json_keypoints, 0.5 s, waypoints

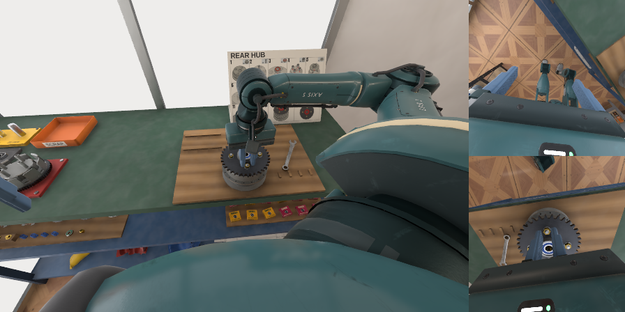R 326 -278 124, 0 0 -100, 45 89 0, 18. L 377 177 261, 0 0 -100, 0 -100 0, 110. Base. Head -38 47. Camera 92 -49 487, 54 -42 -73, -61 -79 0
{"right": {"points": [325.6, -278.0, 243.7, 317.1, -295.0, 123.7, 334.3, -261.2, 123.7]}, "left": {"points": [377.4, 176.7, 380.9, 377.5, 111.7, 260.9, 377.3, 241.7, 260.9]}, "base": [0.0, 0.0, 0.000], "head": [-0.662, 0.814]}

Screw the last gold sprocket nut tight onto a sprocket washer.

{"right": {"points": [325.5, -278.0, 243.4, 336.1, -293.8, 123.4, 315.2, -262.2, 123.4]}, "left": {"points": [377.3, 176.6, 380.9, 377.5, 111.8, 260.9, 377.3, 241.8, 261.0]}, "base": [-0.2, 0.0, 0.000], "head": [-0.659, 0.813]}
